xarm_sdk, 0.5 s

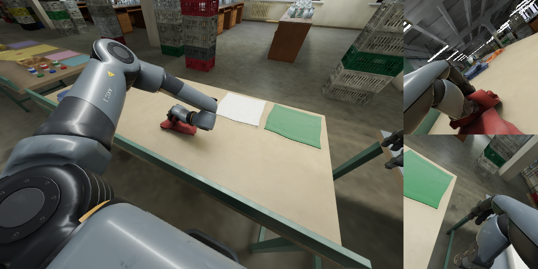R 529 -365 1000, 0 0 -100, 94 -33 0, 70, tips 17 4 123, 27 90 125, 6 90 124, -16 90 121. L 557 381 849, 11 61 -78, -11 -77 -62, 4, tips 15 -35 124, 24 -55 126, 6 -55 128, -13 -49 121. Base. Head 24 48. Camera 122 32 1314, 61 27 -74, 41 -91 0
right.set_servo_cartesian([529.2, -364.7, 1000.0, -179.9, 0.1, 70.5])
right.set_gripper_position(619)
right.move_thumb(16.9, 3.6, 123.2)
right.move_index(27.5, 89.7, 124.6)
right.move_middle(5.6, 90.1, 124.2)
right.move_ring(-16.5, 90.3, 121.2)
left.set_servo_cartesian([557.0, 381.0, 849.1, -141.6, -0.8, -9.0])
left.set_gripper_position(36)
left.move_thumb(15.1, -34.5, 124.3)
left.move_index(24.2, -54.9, 126.0)
left.move_middle(5.6, -55.2, 127.7)
left.move_ring(-12.7, -48.8, 121.1)
base.move(0.0, 0.0, 0.0)
head.move(24.1, 48.0)

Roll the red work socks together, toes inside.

right.set_servo_cartesian([529.3, -364.8, 999.9, -179.9, 0.1, 70.5])
right.set_gripper_position(620)
right.move_thumb(17.0, 3.5, 123.2)
right.move_index(27.2, 90.3, 124.5)
right.move_middle(5.6, 90.3, 124.2)
right.move_ring(-16.2, 90.5, 121.2)
left.set_servo_cartesian([556.4, 375.2, 845.2, -138.6, -0.5, -8.3])
left.set_gripper_position(0)
left.move_thumb(21.8, -74.2, 104.7)
left.move_index(22.1, -29.8, 114.0)
left.move_middle(5.6, -37.2, 117.9)
left.move_ring(-12.2, -48.0, 121.3)
head.move(24.2, 48.0)
